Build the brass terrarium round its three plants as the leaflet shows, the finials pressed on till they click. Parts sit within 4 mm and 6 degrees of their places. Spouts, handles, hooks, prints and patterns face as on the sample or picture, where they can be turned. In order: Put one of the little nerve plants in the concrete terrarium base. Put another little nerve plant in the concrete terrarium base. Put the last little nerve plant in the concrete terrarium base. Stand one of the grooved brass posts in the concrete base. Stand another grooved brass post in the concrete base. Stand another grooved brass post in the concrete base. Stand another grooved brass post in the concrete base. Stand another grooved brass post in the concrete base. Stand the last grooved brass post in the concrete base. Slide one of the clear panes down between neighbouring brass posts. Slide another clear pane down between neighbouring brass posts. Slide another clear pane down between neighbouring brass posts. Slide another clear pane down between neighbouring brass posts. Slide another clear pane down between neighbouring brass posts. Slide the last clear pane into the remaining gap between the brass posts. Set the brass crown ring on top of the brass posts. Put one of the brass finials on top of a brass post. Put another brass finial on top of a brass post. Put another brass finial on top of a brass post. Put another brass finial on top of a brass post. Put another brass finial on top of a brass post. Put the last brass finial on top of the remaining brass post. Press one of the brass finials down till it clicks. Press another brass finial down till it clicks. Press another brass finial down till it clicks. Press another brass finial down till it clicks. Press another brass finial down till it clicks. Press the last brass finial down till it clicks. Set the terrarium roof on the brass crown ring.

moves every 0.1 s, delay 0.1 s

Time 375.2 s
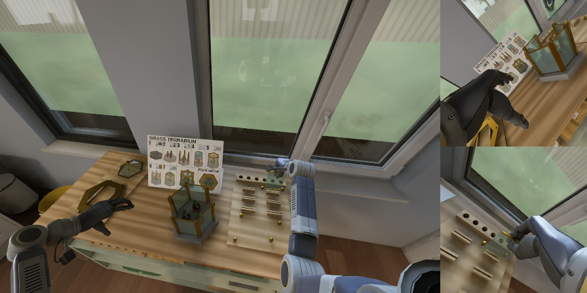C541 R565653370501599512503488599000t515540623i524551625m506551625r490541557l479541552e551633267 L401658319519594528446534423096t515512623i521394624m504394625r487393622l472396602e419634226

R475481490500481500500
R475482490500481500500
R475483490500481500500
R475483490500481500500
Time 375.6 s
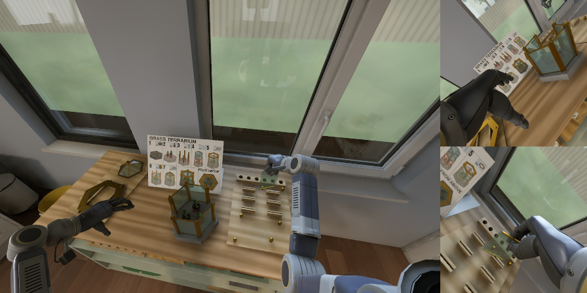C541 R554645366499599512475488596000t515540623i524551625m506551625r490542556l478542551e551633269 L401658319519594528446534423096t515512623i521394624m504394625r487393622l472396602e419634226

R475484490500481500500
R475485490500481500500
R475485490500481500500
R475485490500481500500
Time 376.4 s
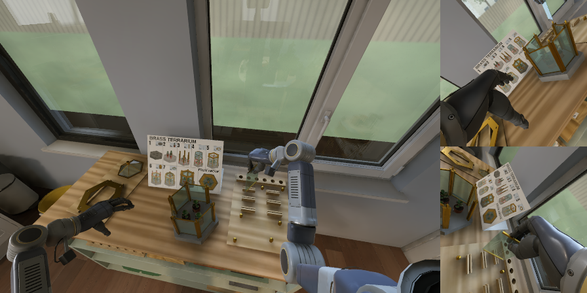C541 R531632358493599510426488566000t515540623i524551625m506551625r490542556l478542551e552628277 L401658319519594528446534423096t515512623i521394624m504394625r487393622l472396602e419634226

R475487490501481500500
R475487490500482500500
R475486490500482500500
R474487490501481500500
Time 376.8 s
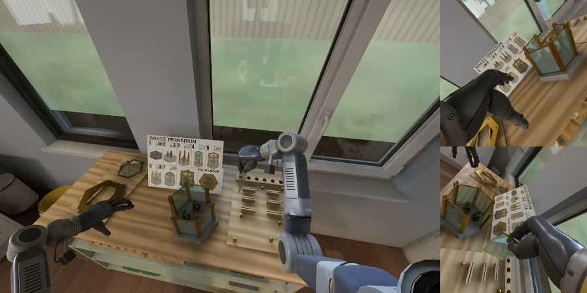C541 R520627354491599509411488543000t515540623i524551625m506551625r490542556l478542551e550625282 L401658319519594528446534423096t515512623i521394624m504394625r487393622l472396602e419634226

R475488490501481500500
R475488489500481500500
R475488490500481500500
R475489490501481501500
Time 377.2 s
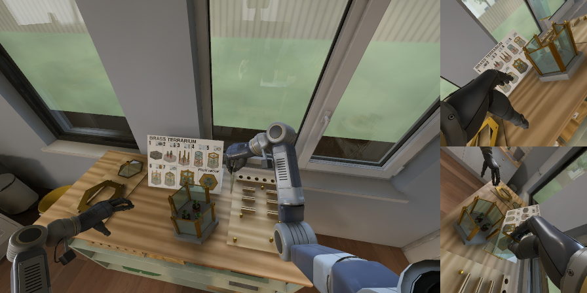C541 R510622351490599507402488519000t515540623i524551625m506551625r490542556l478542551e549622287 L401658319519594528446534423096t515512623i521394624m504394625r487393622l472396602e419634226

R475491490501481501500
R475492490500482500500
R477493491500483500500
R478495491501483500500
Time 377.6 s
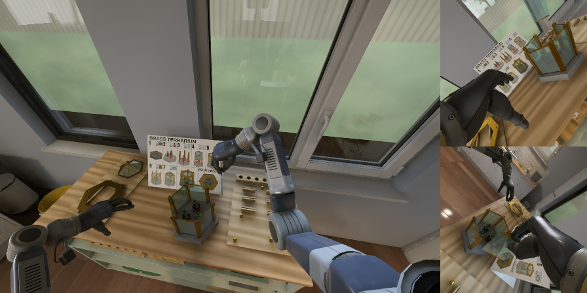C541 R497618346487599504402488487000t515540623i524551625m506551625r490542556l478542551e544615294 L401658318519594528446534423096t515512623i521394624m504394625r487393622l472396602e419634226

R481498492501486501500
R485502493500489501500
R491507495500492500500
R495510496500495500500
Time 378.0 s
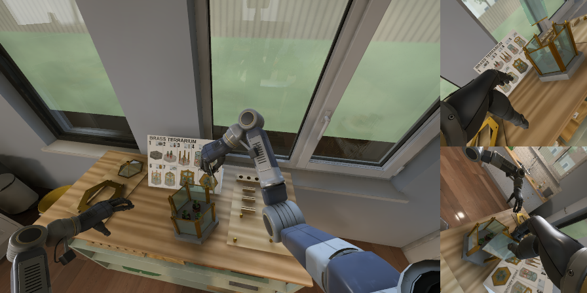C541 R489618344486599502406488468000t515540623i524551625m506551625r490542556l478542551e541613296 L401658318519594528446534423096t515512623i521394624m504394625r487393622l472396602e419634226

R499508498
R501504499
hold
hold
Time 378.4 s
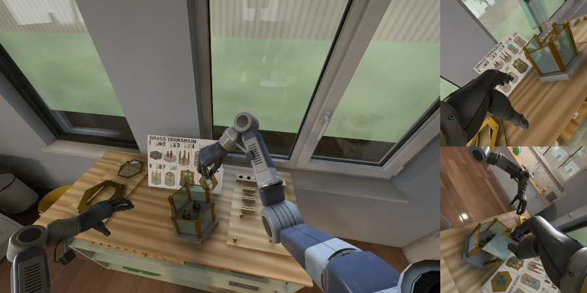C541 R488621343486599502407488465000t515540623i524551625m506551625r490542556l478542551e541613295 L401658318519594528446534423096t515512623i521394624m504394625r487393622l472396602e419634226

hold
hold
hold
hold
R502499499
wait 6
R501501498t506541474r500501499
R500503498499500500500
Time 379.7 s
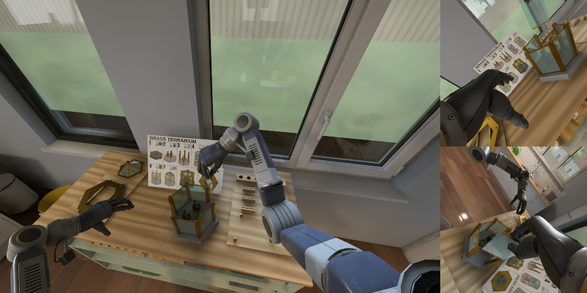C541 R488622343486599502407488465000t515540623i524551625m506551625r490542556l478542551e541613295 L401658318519594528446534423096t515512623i521394624m504394625r487393622l472396602e419634226

R499504498
R499503498499500500500
R500502498
hold
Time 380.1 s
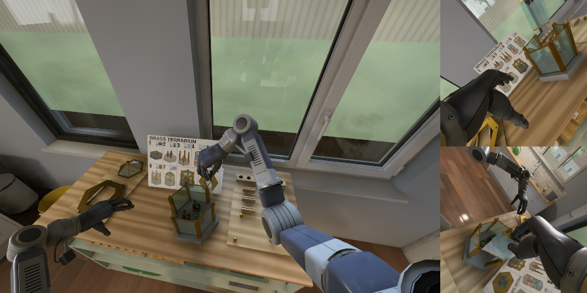C541 R487623343487599500407487465000t515540623i524551625m506551625r490543556l478542551e541614294 L401658318519594528446534423096t515512623i521394624m504394625r487393622l472396602e419634226

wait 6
R501500499
R501501499
R501503499
R502504498
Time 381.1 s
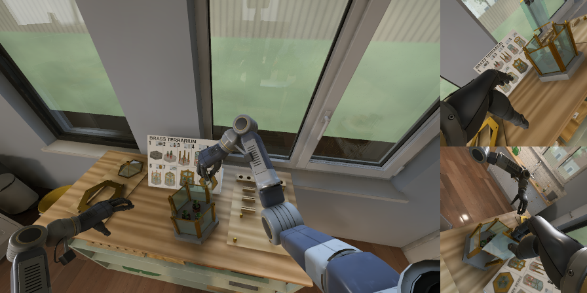C541 R487624343486599500407487465000t515540623i524551625m506551625r490543556l478542551e541614294 L401658318519594528446534423096t515512623i521394624m504394625r487393622l472396602e419634226

R502504498
R501504499
R501504499
R501504499
